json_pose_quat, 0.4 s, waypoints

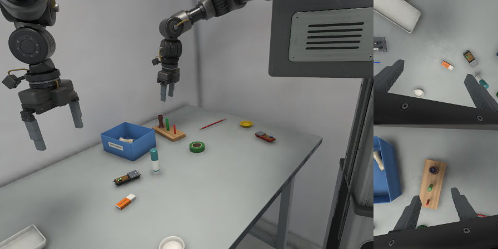R 587 -350 178, 21 -3 -98, -11 -99 1, 55. L 606 210 264, 0 0 -100, 0 -100 0, 110. Base. Camera 107 615 515, 35 -84 -41, -93 -35 -7
{"right": {"position": [0.587, -0.350, 0.178], "rotation": [0.010, 0.993, -0.054, 0.104], "gripper": 0.055}, "left": {"position": [0.606, 0.210, 0.264], "rotation": [0.000, 1.000, 0.000, 0.000], "gripper": 0.110}, "base": [0.000, 0.000, 0.000]}

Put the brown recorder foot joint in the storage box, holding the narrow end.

{"right": {"position": [0.621, -0.352, 0.123], "rotation": [0.014, 0.982, -0.085, 0.170]}, "base": [0.000, 0.000, -0.001]}
